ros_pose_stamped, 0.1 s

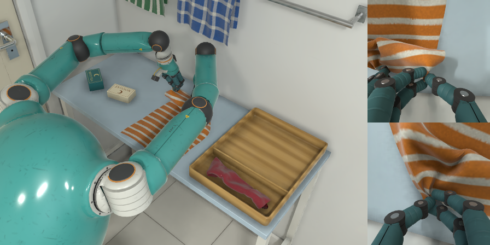R 685 -18 32, 6 0 -100, -42 91 -2, 0, tips 0 2 144, 12 12 146, -12 1 145. L 638 99 84, 30 -2 -95, 1 100 -2, 0, tips 0 3 146, 12 -11 146, -12 -9 148. Base. Camera -224 -683 966, 56 47 -68, 65 -76 1
right_pose: {position: {x: 0.6849, y: -0.0184, z: 0.0325}, orientation: {x: -0.213, y: 0.977, z: -0.005, w: 0.030}}
right_gripper: {position: 0.0000}
right_thumb: {thumb_x: 0.0000, thumb_y: 0.0020, thumb_z: 0.1436}
right_index: {index_x: 0.0115, index_y: 0.0123, index_z: 0.1457}
right_middle: {middle_x: -0.0115, middle_y: 0.0010, middle_z: 0.1450}
left_pose: {position: {x: 0.6379, y: 0.0987, z: 0.0838}, orientation: {x: 0.005, y: 0.989, z: -0.010, w: 0.150}}
left_gripper: {position: 0.0000}
left_thumb: {thumb_x: 0.0000, thumb_y: 0.0026, thumb_z: 0.1459}
left_index: {index_x: 0.0115, index_y: -0.0112, index_z: 0.1458}
left_middle: {middle_x: -0.0115, middle_y: -0.0090, middle_z: 0.1477}
base: {forward: 0.0000, left: 0.0000, turn_left: 0.000}

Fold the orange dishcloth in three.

right_pose: {position: {x: 0.6826, y: -0.0252, z: 0.0426}, orientation: {x: -0.213, y: 0.977, z: -0.004, w: 0.029}}
right_thumb: {thumb_x: 0.0000, thumb_y: 0.0105, thumb_z: 0.1390}
right_index: {index_x: 0.0115, index_y: 0.0044, index_z: 0.1426}
right_middle: {middle_x: -0.0115, middle_y: -0.0062, middle_z: 0.1413}
left_pose: {position: {x: 0.6379, y: 0.0987, z: 0.0836}, orientation: {x: 0.005, y: 0.989, z: -0.009, w: 0.150}}
left_thumb: {thumb_x: 0.0000, thumb_y: -0.0045, thumb_z: 0.1427}
left_index: {index_x: 0.0115, index_y: -0.0082, index_z: 0.1447}
left_middle: {middle_x: -0.0115, middle_y: -0.0008, middle_z: 0.1446}
